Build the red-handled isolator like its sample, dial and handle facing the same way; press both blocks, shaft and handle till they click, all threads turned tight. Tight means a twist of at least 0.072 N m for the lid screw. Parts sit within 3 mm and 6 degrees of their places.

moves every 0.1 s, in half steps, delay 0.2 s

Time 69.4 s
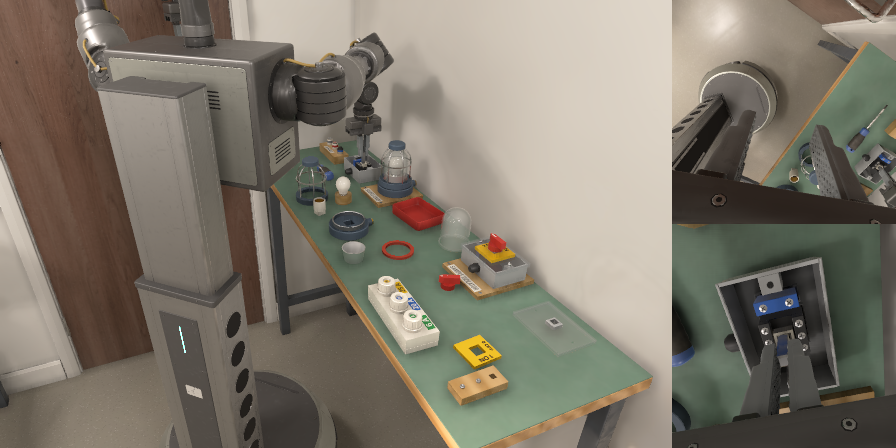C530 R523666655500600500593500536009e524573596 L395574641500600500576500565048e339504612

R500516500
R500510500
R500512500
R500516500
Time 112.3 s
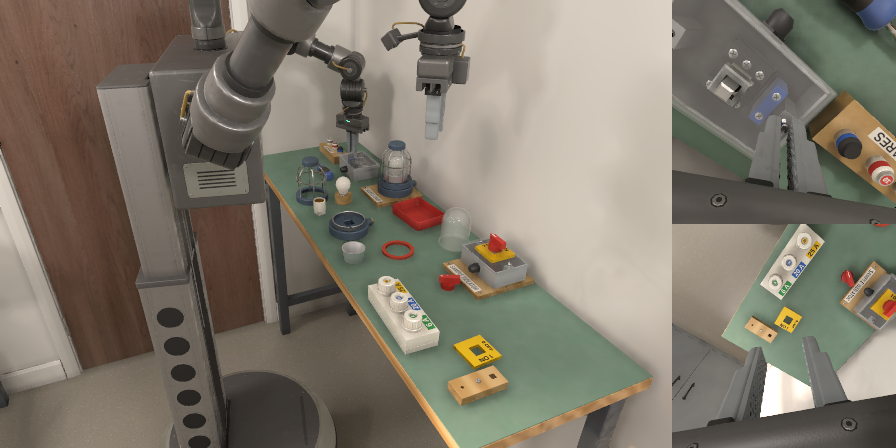C530 R543574453500600500535500594032e500502406 L515669671500600501424500565008e462571673

L500500500
hold
hold
hold
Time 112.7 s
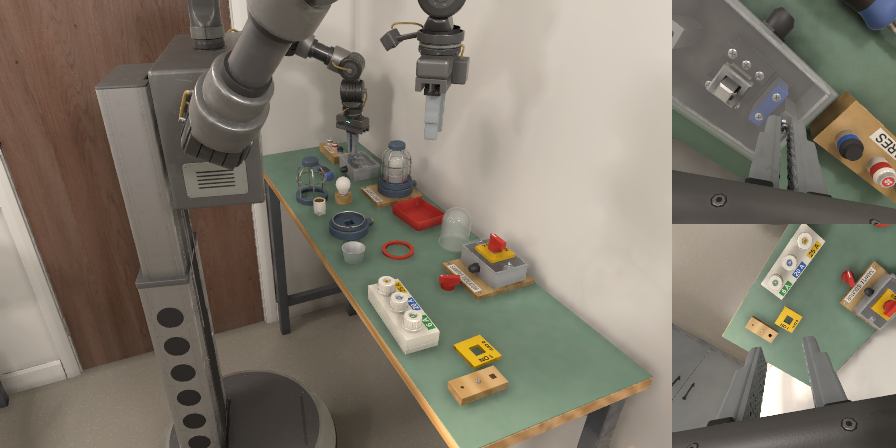C530 R542574452500600500535500594032e500502406 L515670671500600501424499565008e462571673

hold
hold
L500500500498512500500
L500502500498532498500
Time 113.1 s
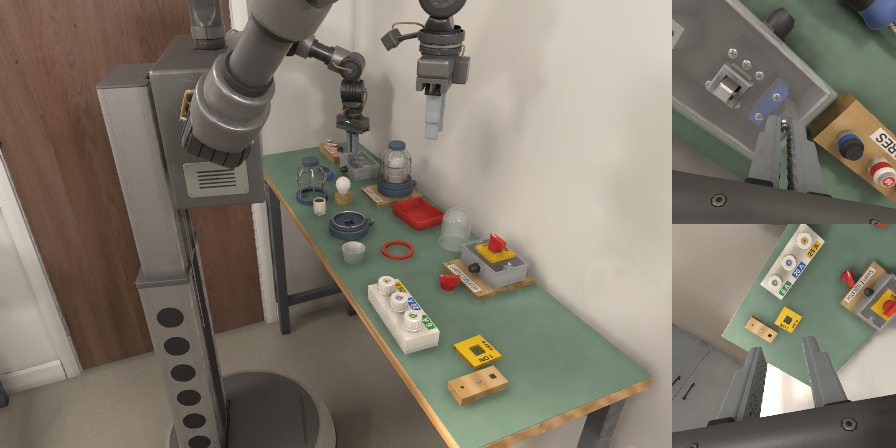C530 R542574453500600500535500594032e499502406 L515670672500600501424499565008e462571673

L500502500500566498500
L500502500500596500500
L500502500500614500500e504492498
L500502500500616500500
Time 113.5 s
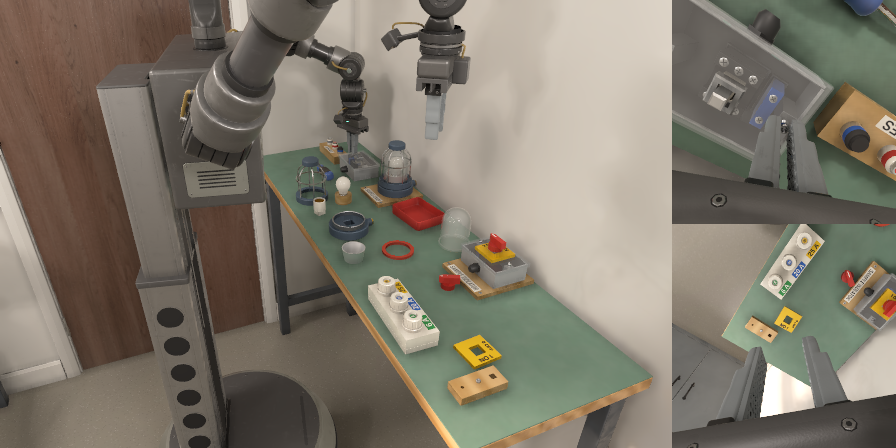C530 R542574453500600500535500594032e499502406 L515670671501600500440500580008e461571673

L500502500502618500500
L498502500502614500500
L498502500500616500500
L498502500500616500500e498506502
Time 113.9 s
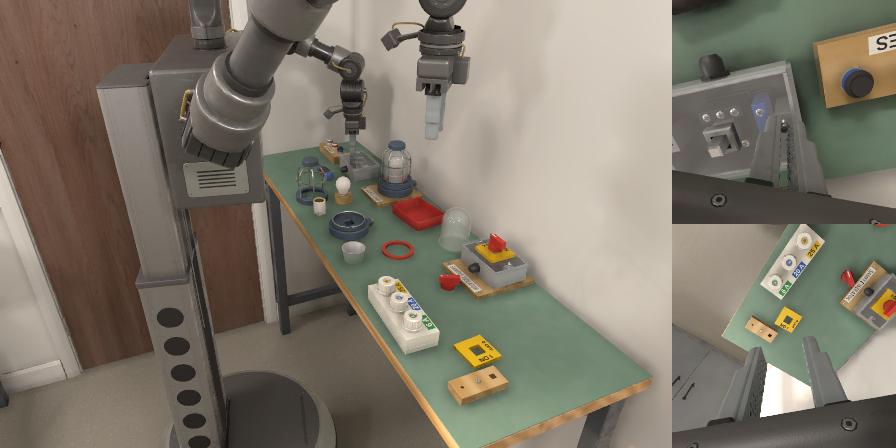C530 R543574453500600500535500594032e500502406 L515670671500600500517500598008e462570673

L498502500500616500500
L498502500500616500500
L498502500500618500500
Re500500500 L498502500500618500500e496504502
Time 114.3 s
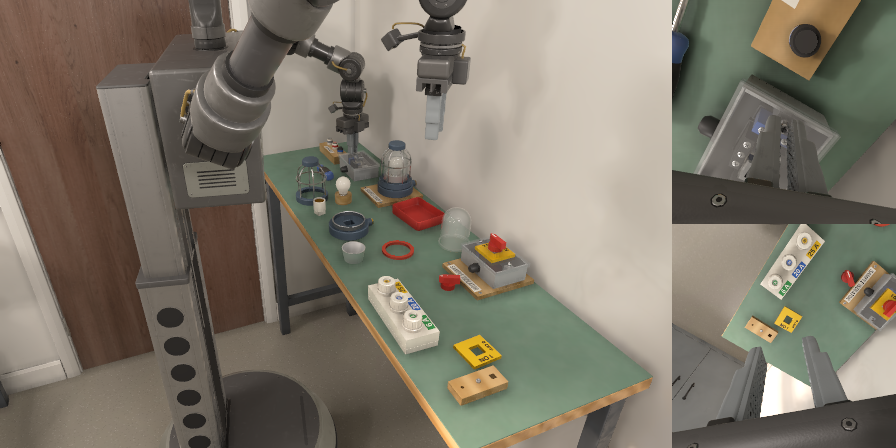C530 R543574453500600500535500594032e500502406 L515670671500600500584500555008e462570673

L498502502500616498500
L498502502500614498500
L500502502502614500500
L500502500502616500500
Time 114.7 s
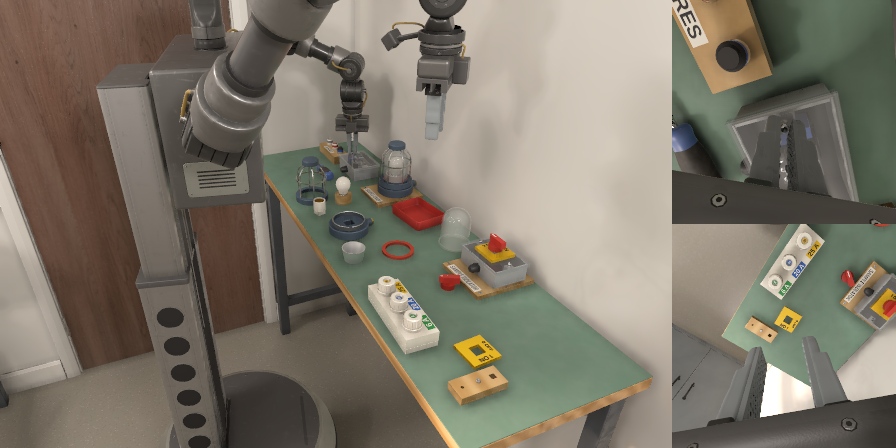C530 R543574453500600500535500594032e500502406 L515670671500600499597500475008e462570673

L500502500500618500500
L500502500500616500500
Re500500500 L500502502500616500500e496508502
L500502502500616500500
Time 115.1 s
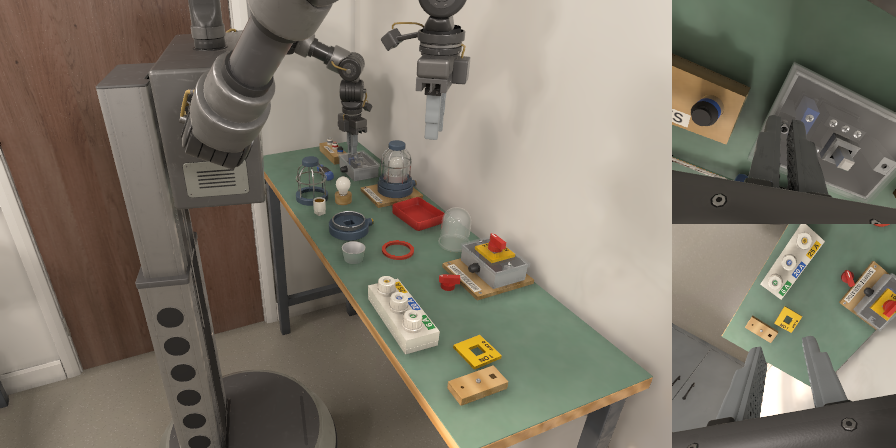C530 R542574453500600500535500594032e500502406 L515670671500600500547500412008e462570673

L500500500500616500500
L500500500500614500500
L502500500500614500500
L502500500500616500500
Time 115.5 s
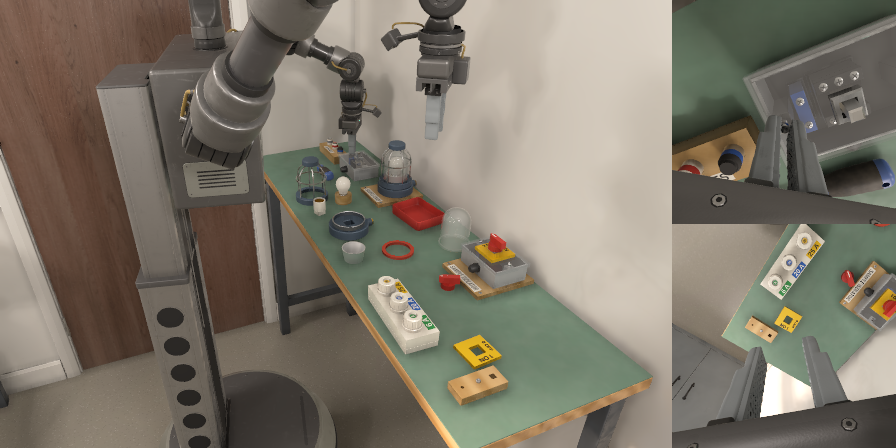C530 R542574453500600500535500594032e500502406 L515670671500600500467500406008e462570673

L502500500500618500500
L500498500500610500500
L500498500500570500500
hold
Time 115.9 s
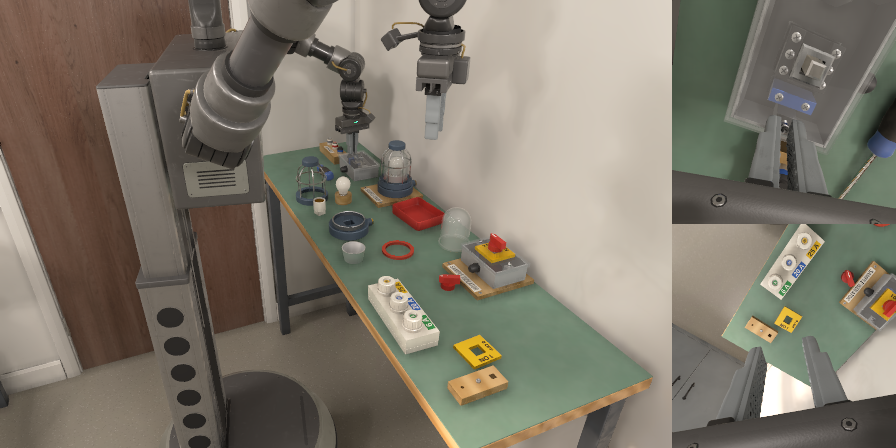C530 R542574453500600500535500594032e500502406 L515670672500600500408500460008e462569673

hold
hold
L500498500500500500510
L500498500500500500507
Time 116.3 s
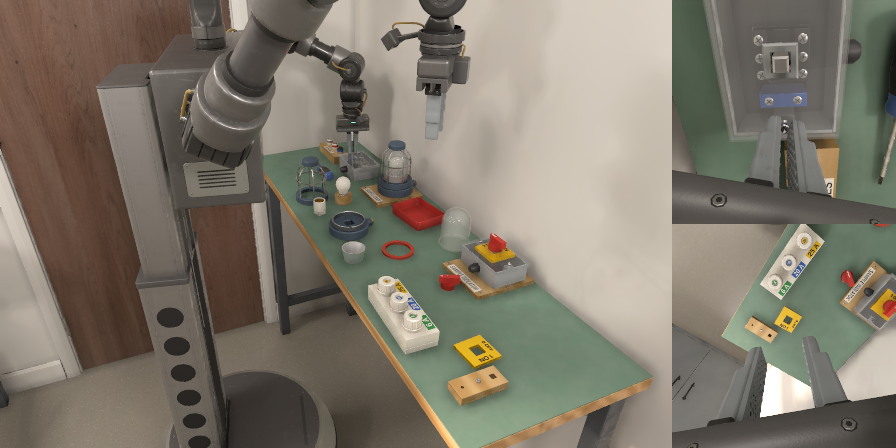C530 R543574453500600500535500594032e500502406 L515670672500600500401500490008e462569672

hold
hold
L500500500500474500500
L500500500500428500500
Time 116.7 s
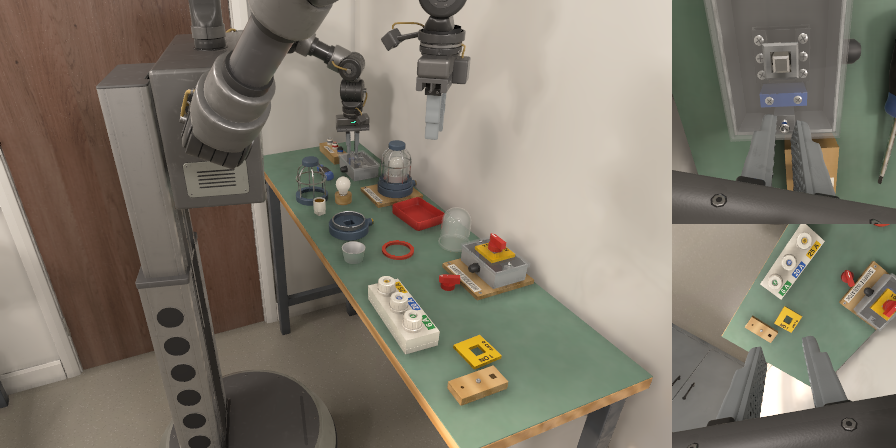C530 R543574453500600500535500594032e500502406 L515670672500600500401500490015e463569672

L500500500500394500500
L500500500500382500500
L500500500500378500500
L500500500500378500500
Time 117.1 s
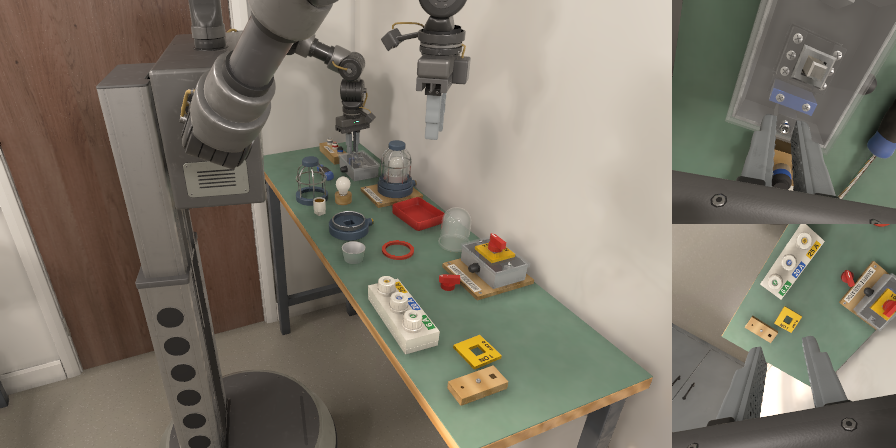C530 R543574453500600500535500594032e500502406 L515670672500600500419500441015e462570673

L500500500500376500500
L500500498500378500500e496502500
L500500498500378500500
L500500498500380500500
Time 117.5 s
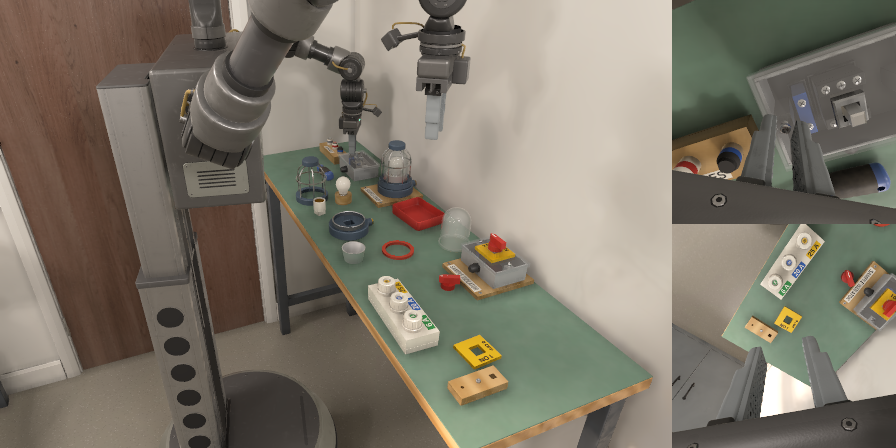C530 R543574453500600500535500594032e500502406 L515670672500600500493500400015e461573673

L500500500500378500500
L498500502500378500500
L500500500500378500500e496500500
L500500500500378500500
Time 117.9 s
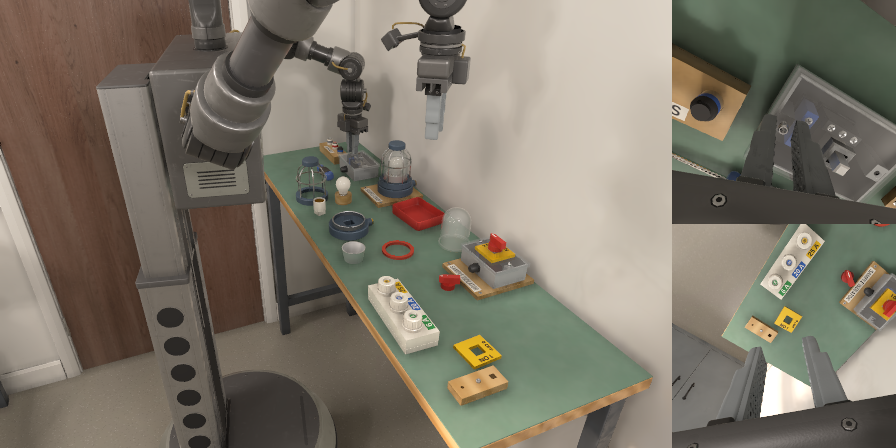C530 R543574453500600500535500594032e499502406 L515670671500600500571500430015e460574673

L500498498500378500500
L500500500500380500500
L500500500500380500500
L500500500500378500500
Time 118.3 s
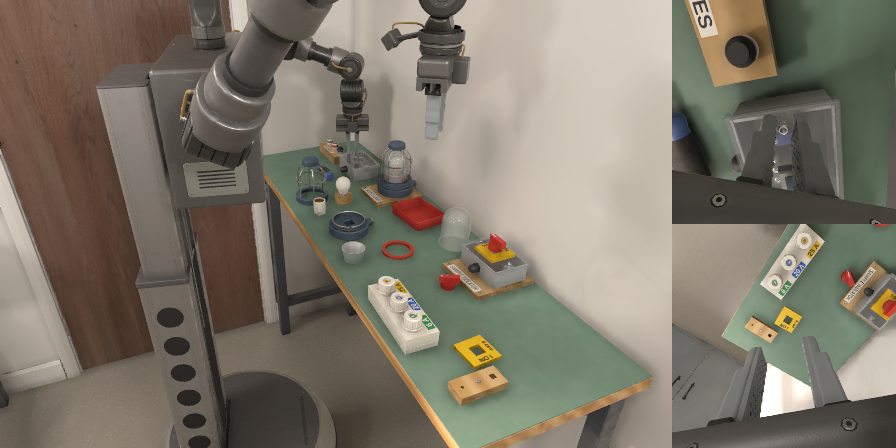C530 R543574453500600500535500594032e500502406 L515670671500600500600500508015e460575673

L500500500498378500500
L498500500498380500500e502500502
L498500500500376500500
L500498498500380500500
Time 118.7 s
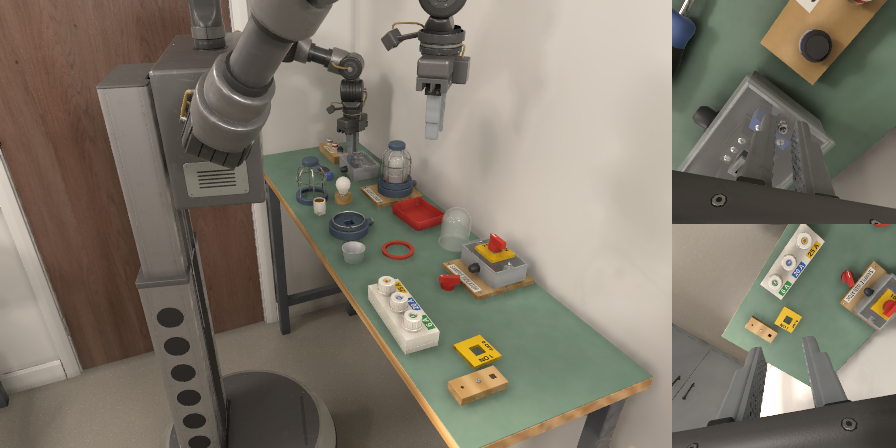C530 R543574453500600500535500594032e500502406 L515670672501600500559500581015e459577673

L500498500498378500500
L500500500498378500500
L500500500500378500500
L500500498500378502500e500502498
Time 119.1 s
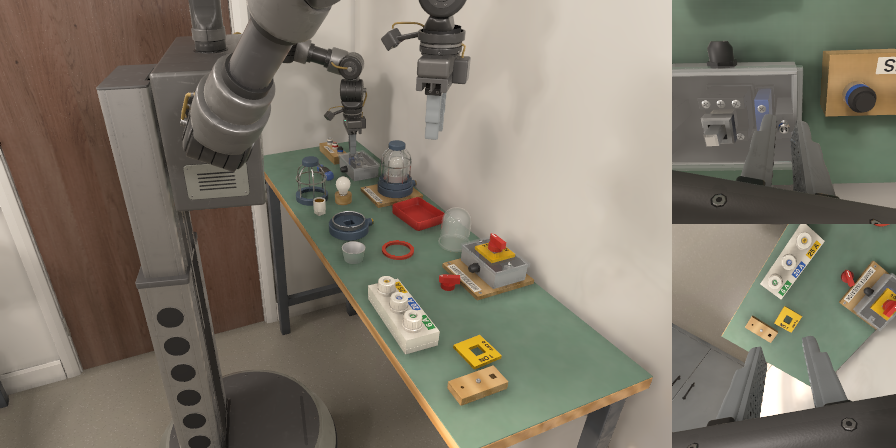C530 R543574453500600500535500594032e499502407 L515670672501600500477500597015e459577673

L500500498500406500500
L500500498500450500500
hold
hold
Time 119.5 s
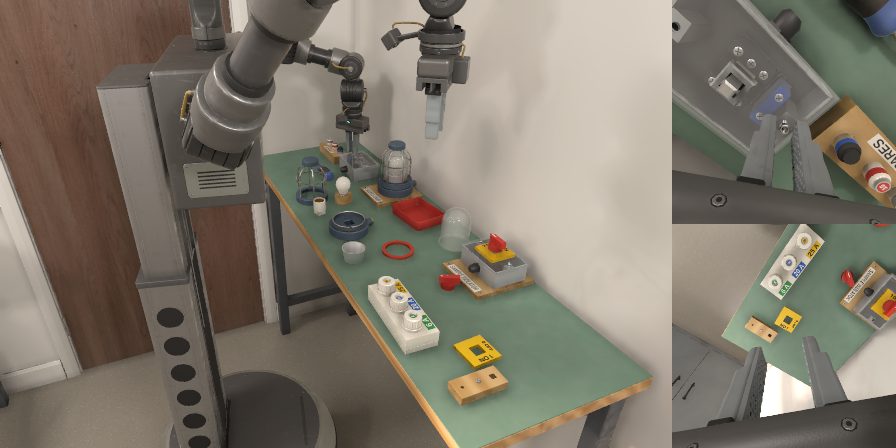C530 R543574453500600500535500594032e499502406 L515670671500600500417500556015e459578673

hold
L500500500500500500485
hold
hold
hold
